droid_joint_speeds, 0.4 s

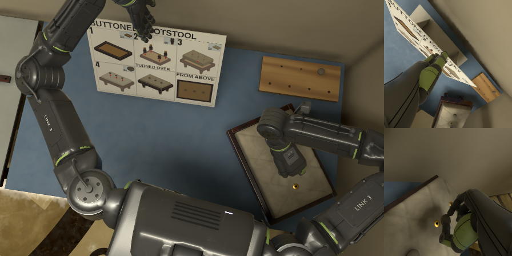R joints 98 36 -113 126 104 -104 -148, 286 -214 194, 0 -2 -100, -55 -84 2, 9, tips 17 30 107, 18 62 108, 7 45 63, -10 43 57, -22 41 52. L joints 78 49 -48 90 98 -102 137, 516 204 391, 13 -88 -46, 1 -46 89, 30, tips 55 -104 75, 27 -144 97, 4 -154 102, -18 -145 98, -40 -123 85. Torso joints 456. Base. Camera 113 21 1236, 17 6 -98, 31 -95 0

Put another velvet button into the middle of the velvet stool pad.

[-0.10, 0.00, -0.05, 0.00, -0.12, 0.07, 0.01, 1.00, 0.000, 0.000, 0.000, 0.000, 0.000, 0.000, 0.000, 0.000, 0.000, 0.000, 0.000, 0.000, 0.000, 0.000, 0.000, 0.00, 0.00, 0.00, 0.00, 0.00, 0.00, 0.00, 0.69, 0.000, 0.000, 0.000, 0.000, 0.000, 0.000, 0.000, 0.000, 0.000, 0.000, 0.000, 0.000, 0.000, 0.000, 0.000, 0.000, 0.000, 0.000, 0.000]
